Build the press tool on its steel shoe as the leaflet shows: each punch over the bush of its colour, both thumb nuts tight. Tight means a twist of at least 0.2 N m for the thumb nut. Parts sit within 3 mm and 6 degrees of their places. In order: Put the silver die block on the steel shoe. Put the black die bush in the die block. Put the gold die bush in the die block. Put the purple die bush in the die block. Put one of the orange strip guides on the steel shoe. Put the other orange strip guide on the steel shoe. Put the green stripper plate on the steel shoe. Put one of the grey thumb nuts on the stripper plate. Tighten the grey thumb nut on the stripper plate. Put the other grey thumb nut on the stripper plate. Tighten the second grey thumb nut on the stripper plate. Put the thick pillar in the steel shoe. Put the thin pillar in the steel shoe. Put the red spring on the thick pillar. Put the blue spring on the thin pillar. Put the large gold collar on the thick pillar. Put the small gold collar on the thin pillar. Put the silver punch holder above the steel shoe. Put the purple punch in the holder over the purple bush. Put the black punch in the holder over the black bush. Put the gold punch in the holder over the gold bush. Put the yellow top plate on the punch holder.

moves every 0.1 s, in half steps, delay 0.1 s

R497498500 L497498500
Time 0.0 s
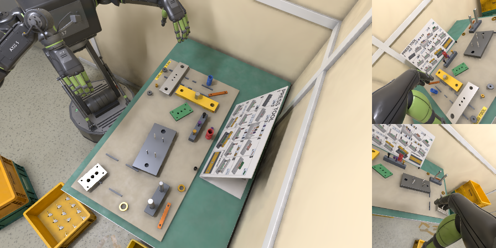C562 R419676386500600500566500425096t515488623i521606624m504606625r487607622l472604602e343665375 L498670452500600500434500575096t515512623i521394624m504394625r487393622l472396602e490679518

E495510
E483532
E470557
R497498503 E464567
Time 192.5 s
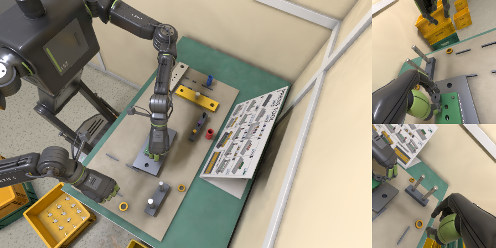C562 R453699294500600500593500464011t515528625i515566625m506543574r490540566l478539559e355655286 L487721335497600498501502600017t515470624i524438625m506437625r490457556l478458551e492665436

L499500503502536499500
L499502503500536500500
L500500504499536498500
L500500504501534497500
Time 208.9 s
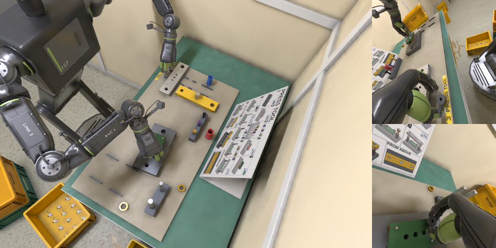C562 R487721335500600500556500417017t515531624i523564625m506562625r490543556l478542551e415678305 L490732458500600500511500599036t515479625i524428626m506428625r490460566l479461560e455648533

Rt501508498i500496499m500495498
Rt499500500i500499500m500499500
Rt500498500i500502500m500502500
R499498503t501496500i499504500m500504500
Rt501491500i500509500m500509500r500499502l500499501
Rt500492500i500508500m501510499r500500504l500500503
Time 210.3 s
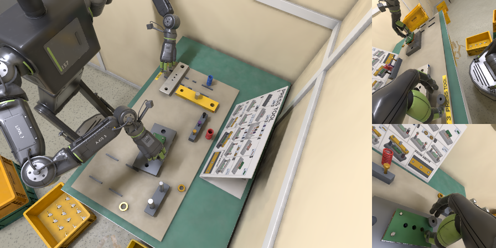C562 R487721336500600499586500449037t515521624i523573625m506573625r490540565l478540559e408676300 L490732458500600500511500599036t515479625i524428626m506428625r490460566l479461560e455648533

R497498499502412499500e453470468
R499498498502412499500
R499498498500416500500
R498496496502420499500e495470489
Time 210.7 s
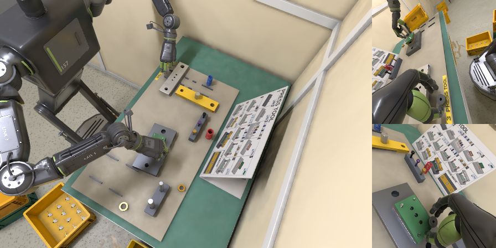C562 R487721336499600499599501513037t515521624i523573625m506573625r490540566l478539559e398670293 L490732458500600500511500599036t515479625i524428626m506428625r490460566l479461560e455648533

R498496496502424499500e504476496
R498496496502426499500
R497498499502424499500
R498500501500418500500
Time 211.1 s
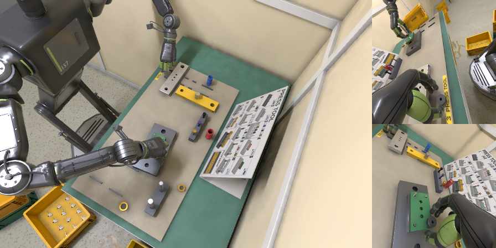C562 R486721335500600499576501565037t515521624i523573625m506573625r490540566l478539559e399665292 L490732458500600500511500599036t515479625i524428626m506428625r490460566l479461560e455648533

R500498500500414500500
R500498500500412500500
R498498501500412500500
R498498501500412500500
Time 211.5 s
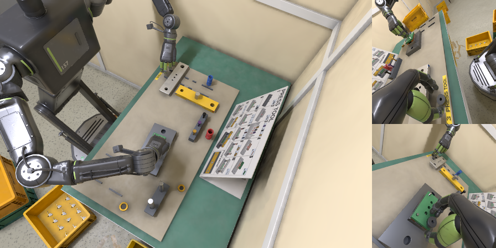C562 R487721335500600500521500598037t515521624i523573625m506573625r490540566l478539559e410668298 L490732458500600500511500599036t515479625i524428626m506428625r490460566l479461560e455648533

R497498499500412500500e579482557
R499498498498412501500e578472564
R499496498497416499500e571474567
R497496499497430499500
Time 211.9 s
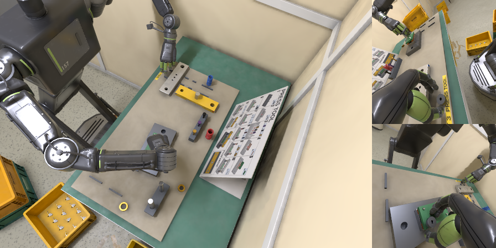C562 R487721335500600500457500590037t515521624i523573625m506573625r490540566l478539559e426665310 L490732458500600500511500599036t515479625i524428626m506428625r490460566l479461560e455649533

R497498499498448501500
R496500497498472501500
R496498497
hold
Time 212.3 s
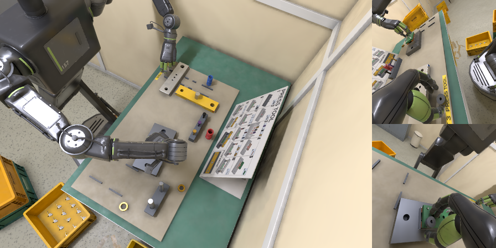C562 R487721335500600500431500572037t515521624i523573625m506573625r490540566l478539559e434663319 L490733458500600500511500599036t515479625i524428626m506428625r490460566l479461560e455648533

hold
R497498499500498500500t500504500i500496500m500495500
Rt500505500
Ri500496500m500495500
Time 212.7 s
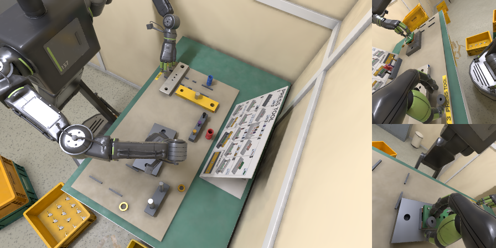C562 R487721335500600500430500571033t515523624i523570625m506570625r490540566l478539559e434663319 L490732458500600500511500599036t515479625i524428626m506428625r490460566l479461560e455648533

Rt500504500i500496500m500495500
Rt500504500i500496500m500495500
Rt500504500i500496500m500495500
Rt500504500i500496500m500495500
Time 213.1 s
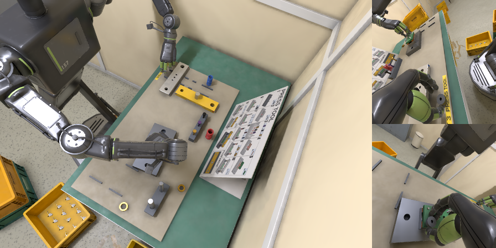C562 R487721335500600500430500571022t515527624i523565625m506564625r490540566l478539559e435663319 L490732458500600500511500599036t515479625i524428626m506428625r490460566l479461560e455648533

Rt500499500i500496500m501500500
Rt500505499i500499500m500497499
Rt501512496i499496498m500494497r500501498l501500498
Rt501516496i499495498m499492497r500500497
Ri499494498r500500497l501500497
R496498500500502500500i499493498m500492497r500500497
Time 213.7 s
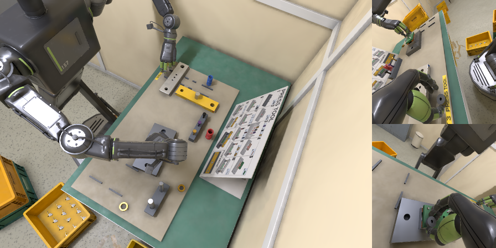C562 R487721335500600500430500571019t515529624i523564625m506563625r490540564l479540558e435663319 L490732458500600500511500599036t515479625i524428626m506428625r490460566l479461560e455648533

R496498500500512500500t502515496r500500497l500500498
R497498499500526500500r500500497l500500498
R497498499499542498500r500500497l500500498
R495498498499556498500t502516495i499493498m499492497r500501497l500501498
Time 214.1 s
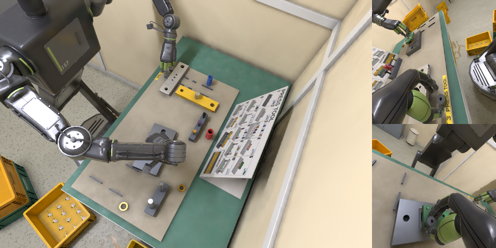C562 R487721335500600500437500578018t515530624i523563625m506562625r490540561l479540555e433663317 L490732458500600500511500599036t515479625i524428626m506428625r490460566l479461560e455648533

R495498498502562499500i499492498l500501498e456508451
R496498497502562499500t503517495r500501498l500501498e453504454
R496498500500562500500e449508456
R496498500500562500500e448508459
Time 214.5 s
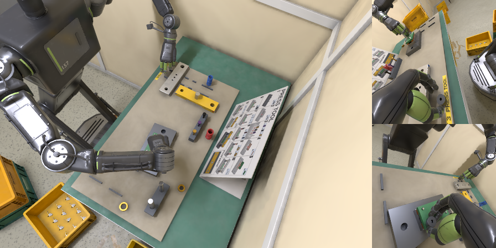C562 R487721335500600499477501597018t514530624i524563625m505562625r490541558l478541552e423665307 L490732458500600500511500599036t515479625i524428626m506428625r490460566l479461560e455648533

R496498500502562499500r500501499l500501499e447506461
R496498502502562499500e447502466
R496498502501562497500e449500469
R496498502501562497500t504517495r499502499e453496472
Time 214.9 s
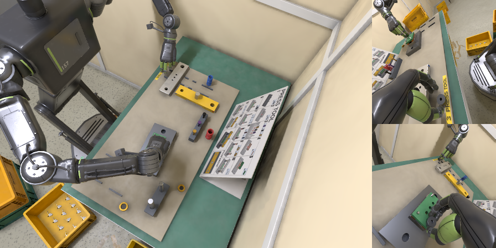C562 R487721335500600499523501597018t514530624i524563625m505562625r490542556l478542551e412666298 L490732458500600500511500599036t515479625i524428626m506428625r490460566l479461560e455648533

R496498502502562499500
R498498501500562500500
R498498501500562500500
R498498501499564498500
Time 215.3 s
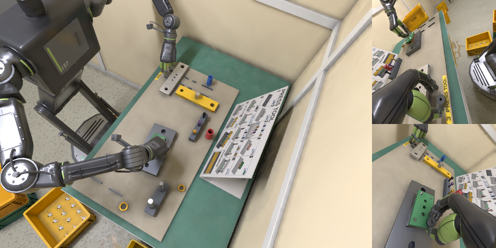C562 R487721335500600500565501576018t514530624i524563625m505562625r490543556l478542551e402664293 L490732458500600500511500599036t515479625i524428626m506428625r490460566l479461560e455648533

R498498501499562498500
R498498501502562499500
R499498503502562499500
R499498503500562500500
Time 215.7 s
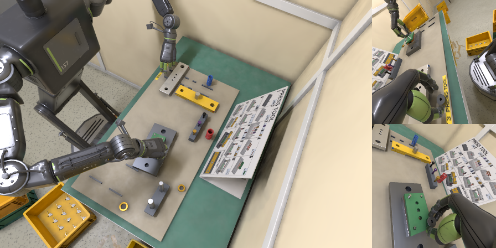C562 R487721335500600500593500538018t515530624i524563625m505562625r490543556l478542551e398662291 L490732458500600500511500599036t515479625i524428626m506428625r490460566l479461560e455648533

R499498503499562498500
R499498503499564498500e521512512
R499498503500564500500
R499498503498562501500
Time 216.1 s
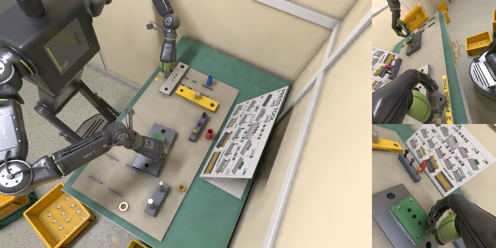C562 R487721335501600500600499491017t514530624i524563625m505562625r490543556l478542551e400665292 L490732458500600500511500599036t515479625i524428626m506428625r490460566l479461560e455648533

R499498503498562501500
R499498503500562500500
R499496503500562500500t505516495e548514530
R501496502498562501500e550510533
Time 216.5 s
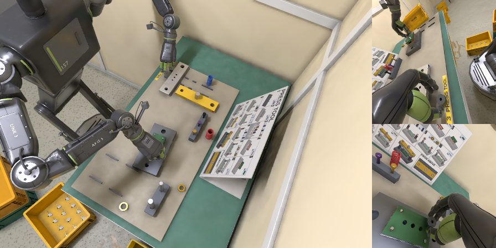C562 R487721335501600500585500447017t514530624i524563625m505562625r490543556l478542551e407669297 L490732458500600500511500599036t515479625i524428626m506428625r490460566l479461560e455648533

R501496502498552501500
R501498502500536500500
R499498503500520500500
hold
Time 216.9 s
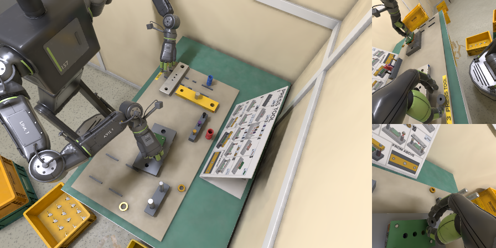C562 R487721335501600500559499419017t515530624i524563625m505562625r490543556l478542551e415672303 L490732458500600500511500599036t515479625i524428626m506428625r490460566l479461560e455648533

hold
R501496502t504513496i499494498m500493497
Rt501505499i499498499m500497499
Rt500499500i500501500m500501500
Rt500497500i500503500m500503500
Rt501496500i500505500m500505500
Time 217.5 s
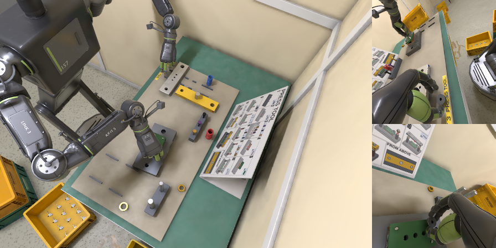C562 R487721335501600500556499417020t514529624i524564625m505563626r490543556l478542551e416672303 L490732458500600500511500599036t515479625i524428626m506428625r490460566l479461560e455648533

R498498501t501492500i500508500m500511500r500499502l500499501
Rt500494500m501509499r500498506l501498505
Rm501505499r500499504l500498504
Rt500499500m501500500r501497504l501499506
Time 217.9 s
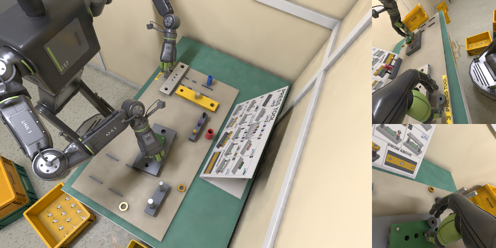C562 R488721336501600500557499417036t515522624i524571625m505573625r490542558l478541553e416672304 L490732458500600500511500599036t515479625i524428626m506428625r490460566l479461560e455648533

Rr501498504
R497498499500498500500l501499503
R497498499500484500500r500500502
R497498499500466500500r499500502l500500501
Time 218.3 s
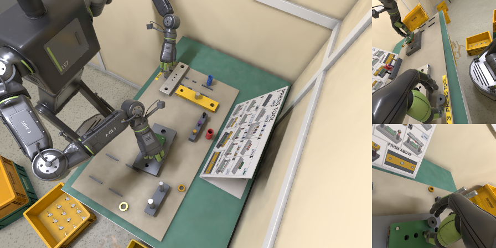C562 R487721336501600500557499418037t515521624i524572625m506573625r491539564l479539559e416672303 L490732458500600500511500599036t515479625i524428626m506428625r490460566l479461560e455648533

R496498497500442500500
R496498497500422500500r500501501e448476459
R496498497500414500500e445472460
R496498500500412500500e448474468
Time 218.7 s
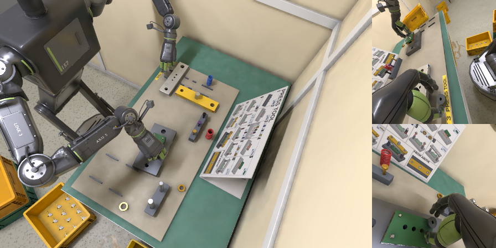C562 R487721336500600499585500448037t515521624i524572625m506573625r490540566l479539560e408669297 L490732458500600500511500599036t515479625i524428626m506428625r490460566l479461560e455649533

R497498499502412499500e456474475
R499500498503414501500e471474483
R500498500502420499500e489460487
R497498499502428499500e505448493
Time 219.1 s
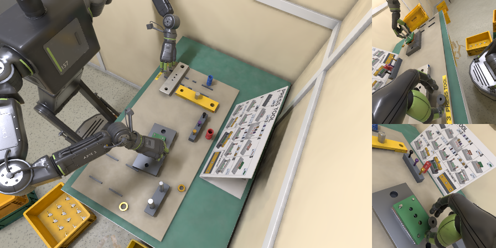C562 R487721336499600499599501511037t515521624i524572625m506573625r490540566l479539560e399663291 L490732458500600500511500599036t515479625i524428626m506428625r490460566l479461560e455648533

R498496496500434500500e511466499
R501494497502434499500e514496506
R497498499502432499500
R497498499500426500500
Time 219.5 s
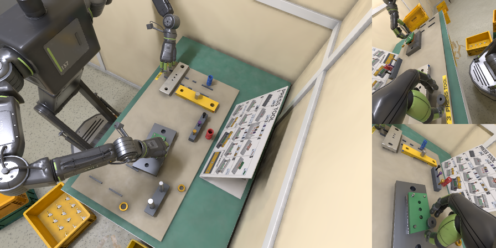C562 R487721336500600499580501559037t515521624i524572625m506573625r490540566l479539560e401657291 L490732458500600500511500599036t515479625i524428626m506428625r490460566l479461560e455648533

R497498499500418500500
R498498501502414499500
R498498501500412500500
R497498499500412500500e574500550
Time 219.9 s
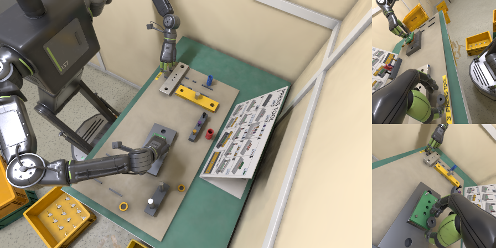C562 R487721335500600500533500594037t515521624i524572625m506573625r490540566l479539560e410662296 L490732458500600500511500599036t515479625i524428626m506428625r490460566l479461560e455648533

R497498499500412500500e577492558
R497498499497412499500e575492566
R497496499497414499500e571492572
R497498499498426501500e559492565
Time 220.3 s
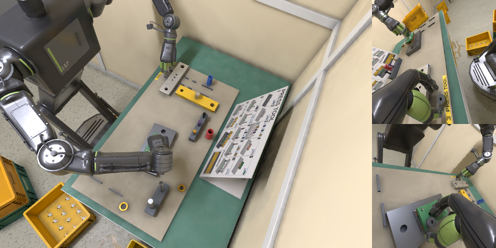C562 R487721335500600501467500595037t515521624i524572625m506573625r490540566l479539560e426662308 L490732458500600500511500599036t515479625i524428626m506428625r490460566l479461560e455648533

R496500497498444501500e544494552
R496498497497466499500e524496531
hold
R496502497498498501500
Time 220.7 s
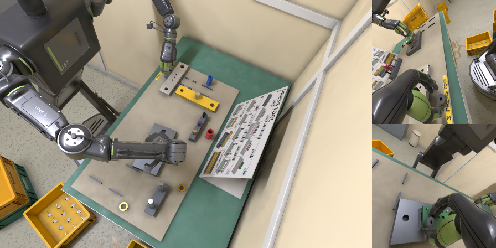C562 R487721335500600501431500572037t515521624i524572625m506573625r490540566l479539560e434660318 L490732458500600500511500599036t515479625i524428626m506428625r490460566l479461560e455648533

hold
R497498499
Rt500502500i500498500m500498500
Rt500505500i500496500m500495500
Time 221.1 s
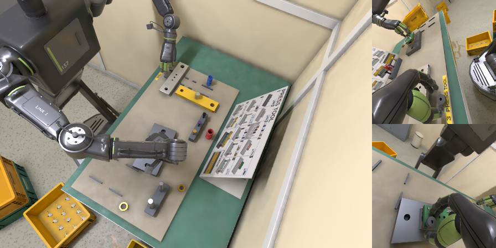C562 R487721335500600500430500572037t515521624i524572625m506573625r490540566l479539560e435660319 L490732458500600500511500599036t515479625i524428626m506428625r490460566l479461560e455648533

R497500499i500496500m500495500 L497498499
Rt500504500i500496500m500495500
Rt500504500i500496500m500495500
Rt500504500i500496500m500495500
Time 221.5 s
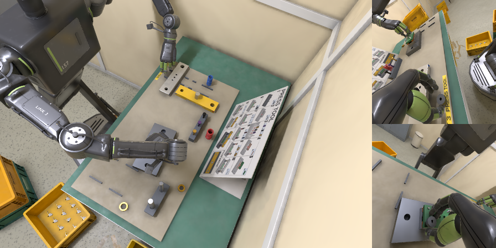C562 R487721335500600500430500572026t515526624i524567625m506567625r490540566l479539560e435660319 L490732458500600500511500599036t515479625i524428626m506428625r490460566l479461560e455648533

Rt500504500i500496500m500495500
R496498500500510500500t500499500i500496500m500499500
R496498500500522500500t500502499i500499500m500498499
R496500497500538500500t501509498i499498499m500496498r500500499l500500499
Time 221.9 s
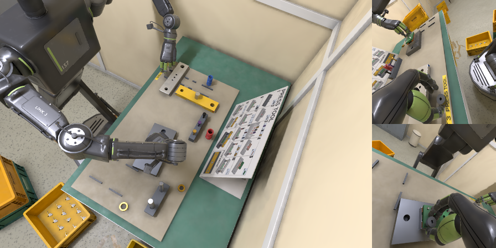C562 R487721335500600500434500575022t515527625i524563626m506564626r490540566l479539560e434661318 L490732458500600500511500599036t515479625i524428626m506428625r490460566l479461560e455648533

R496500497499554498500t502516496i499495498m500493497r500500497l500500497
R497498499499560498500t503518495i499493498m499492497l501500497
R496498500502562499500m499491497r500500497e454502451
R496498500502562499500i499493498r500500497l501501498
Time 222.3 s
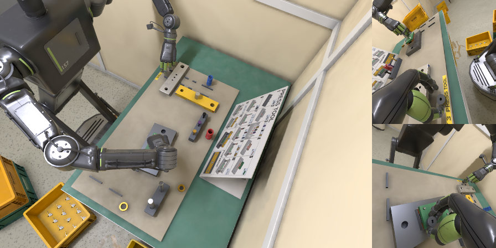C562 R487722335500600499469501595018t514530624i524563625m506562625r490540563l479539557e427662310 L490732458500600500511500599036t515479625i524428626m506428625r490460566l479461560e455648533

R496498500502562499500l500500498
R496498500502562499500r500500497l500500498
R497498499499562498500l500500498
R496498500499562498500r500501497l500501498e453490468
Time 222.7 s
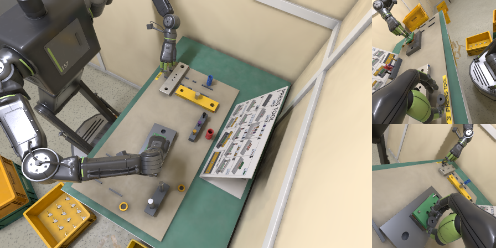C562 R487721335500600500516500599018t514530624i524563625m506562625r490540560l479540554e415663300 L490732458500600500511500599036t515479625i524428626m506428625r490460566l479461560e455649533

R496498500502562499500m500493497l500501498e455486471
R496498500502562499500t503515496l500501498e459486476
R496498502500562500500t504516495r499501499e465482479
R496498502499562498500l500501499e471478483
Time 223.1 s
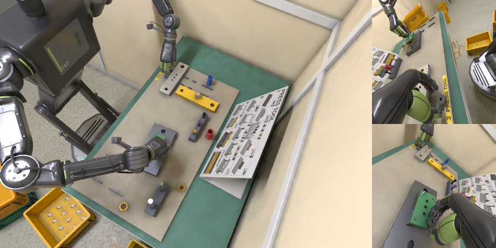C562 R487721335500600500559500581018t514530624i524563625m506562625r491541557l479541552e405660294 L490732458500600500511500599036t515479625i524428626m506428625r490460566l479461560e455648533

R498498501499562498500r499501499e479476488
R498498501500562500500i498493498r500501499e488476493
R498498501500562500500
R496498502500562500500
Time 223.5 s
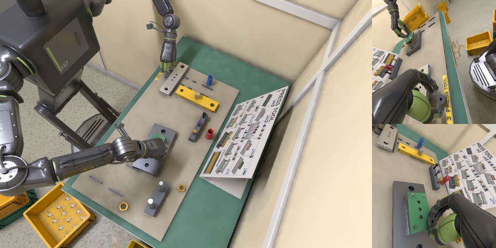C562 R487722335500600500589500545017t514530624i524563625m506562625r490542556l478542551e400655291 L490732458500600500511500599036t515479625i524428626m506428625r490460566l479461560e455648533

R496498502499562498500
R498498501499562498500
R499498503500562500500
R499498503498562501500
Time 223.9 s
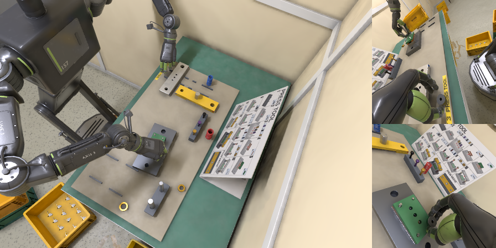C562 R487722335500600501600500500017t514530624i523563625m506562625r490542556l478542551e400656291 L490732458500600500511500599036t515479625i524428626m506428625r490460566l479461560e455648533

R501498502497562499500e538514519
R501498502497562499500e543510523
R499498503498564501500e547512528
R499498503500564500500e549514532
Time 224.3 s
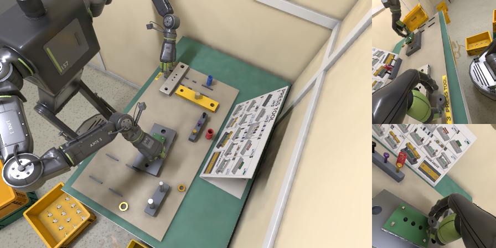C562 R487721335501600500589500454017t514530624i523563625m506562625r490542556l478542551e407660294 L490732458500600500511500599036t515479625i524428626m506428625r490460566l479461560e455649533

R499498503500562500500e548516534
R499496503498552501500
R498496501498540501500
R498498501498524501500
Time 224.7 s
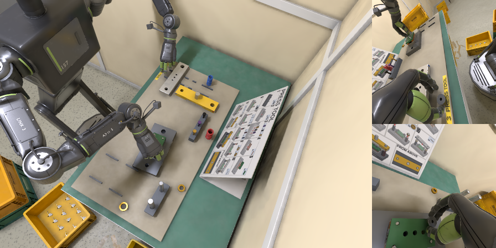C562 R487721335501600500562500422017t514530624i523563625m506562625r490542556l478542551e416662300 L490732458500600500511500599036t515479625i524428626m506428625r490460566l479461560e455648533

R498498501498510501500
hold
hold
Rt502510497i499495498m500494498
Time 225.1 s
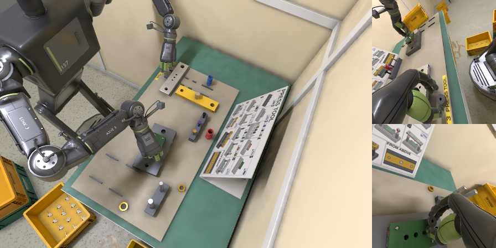C562 R487722335501600500556499417017t514530624i523563625m506562625r490542556l478542551e418664302 L490732458500600500511500599036t515479625i524428626m506428625r490460566l479461560e455648533

Rt501502500i500499500m500499500
Rt500498500i500501500m500502500
Rt500497500i500503500m500504500
Rt500494500i500506500m500508500r500500501l500500501
Rt501492500i500509500m500510499r500500503l500498504
Rt501494500i500506500m500507499r500499503l500499503
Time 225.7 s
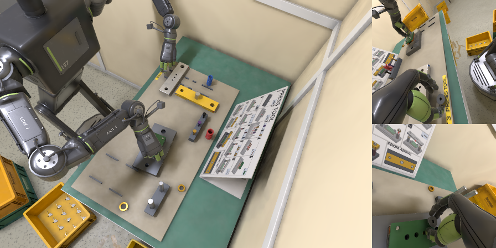C562 R487721336500600499556499417029t514525624i523569625m506569626r490542557l478542552e418664302 L490732458500600500511500599036t515479625i524428626m506428625r490460566l479461560e455648533

Rm501502500r500498507l501498505
R497498499500494500500r500499505l500500503
R497498499500478500500l500500503
R497498499500458500500r500500502l500500502
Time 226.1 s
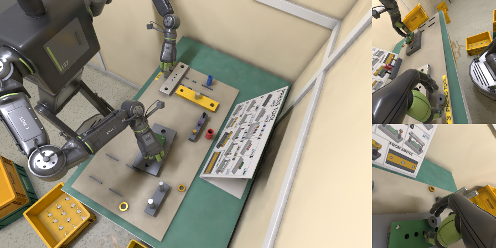C562 R487722336500600499560499420038t515521624i523573625m507573625r490541563l478540557e418663302 L490732458500600500511500599036t515479625i524428626m506428625r490460566l479461560e455648533

R498498496500436500500r500500502e456482466
R496498497500420500500e445476460
R496496497502414499500r500500501l501500501e442478464
R497498499502412499500e450478471
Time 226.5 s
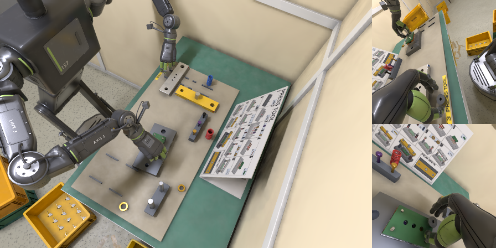C562 R487722336500600499591500459038t515521624i523573625m507573625r490541565l478540559e409660296 L490732458500600500511500599036t515479625i524428626m506428625r490460566l479461560e455648533

R497498499500412500500
R497498499501416502500e478466486
R497496499502426499500l500499500e493466495
R499496498502434499500e499480498
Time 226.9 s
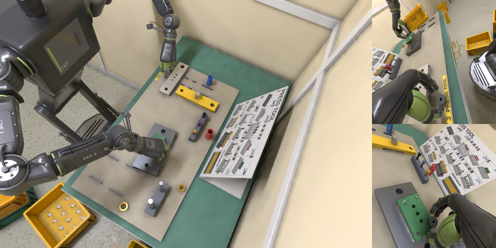C562 R487722336499600499598501522038t515521624i523573625m507573625r490540566l479540559e401654291 L490732458500600500511500599036t515479625i524428626m506428625r490460566l479461560e455648533

R501496497502438499500
R499496498502438499500
R497498499500438500500e518516509
R497500499500430500500e528524515
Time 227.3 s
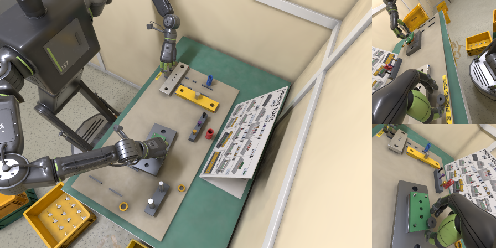C562 R487721335500600499577501564038t515521624i523573625m507573625r490540566l479539559e402653291 L490732458500600500511500599036t515479625i524428626m506428625r490460566l479461560e455648533

R500498500500420500500e541530524
R498498501500414500500e554526533
R498498501500412500500e565518542
R497498499500412500500e572512551
